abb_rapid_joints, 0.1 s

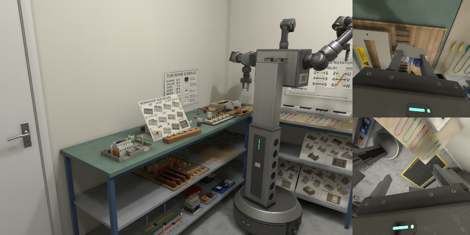R joints -30 146 61 116 -77 46 101, 420 -260 531, 0 0 -100, 90 -44 0, 110. L joints 97 70 -113 74 -75 6 -82, 458 634 194, 0 1 -100, 5 -100 -1, 44. Torso joints 904. Base. Camera -1878 -1124 635, 60 76 -25, 78 -62 -1
T_ROB_R: MoveAbsJ [-30.3,146.2,61.1,115.9,-77.1,46.5,100.6], vmax, fine, tool0;
T_ROB_R: g_MoveTo 110.0;
T_ROB_L: MoveAbsJ [96.9,69.5,-112.9,74.0,-74.7,6.4,-82.2], vmax, fine, tool0;
T_ROB_L: g_MoveTo 44.0;
Set_torso [904.4];
Set_base [0.0,0.0,0.0];

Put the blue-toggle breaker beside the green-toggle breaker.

T_ROB_R: MoveAbsJ [-30.2,146.4,61.0,115.4,-77.4,46.7,100.0], vmax, fine, tool0;
T_ROB_L: MoveAbsJ [97.8,71.8,-111.7,89.2,-75.9,2.8,-78.9], vmax, fine, tool0;
T_ROB_L: g_MoveTo 34.4;
Set_torso [901.3];
